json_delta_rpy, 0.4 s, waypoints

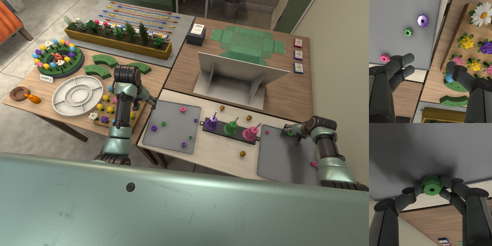R 494 -538 26, 27 -12 -96, 40 91 0, 28, tips 0 -23 146, 12 23 147, -12 22 147. L 502 240 171, 12 0 -99, 0 100 0, 54, tips 0 36 146, 12 -35 147, -12 -35 147. Base. Camera 115 5 815, 43 5 -90, 10 -99 0

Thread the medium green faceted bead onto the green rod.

{"right": {"position": {"x": 0.3, "y": 0.7, "z": 9.9}, "grip": 0.09, "thumb": {"thumb_x": 0.0, "thumb_y": 13.1, "thumb_z": -4.5}, "index": {"index_x": 0.0, "index_y": -10.5, "index_z": -3.0}, "middle": {"middle_x": 0.0, "middle_y": -8.5, "middle_z": -3.1}}, "left": {"position": {"x": 0.0, "y": 0.0, "z": 0.1}, "thumb": {"thumb_x": 0.0, "thumb_y": 0.3, "thumb_z": 0.0}, "index": {"index_x": 0.0, "index_y": -0.4, "index_z": 0.0}, "middle": {"middle_x": 0.0, "middle_y": -0.5, "middle_z": 0.0}}, "base": {"forward": 0.1, "left": 0.1, "turn_left": 0.0}}
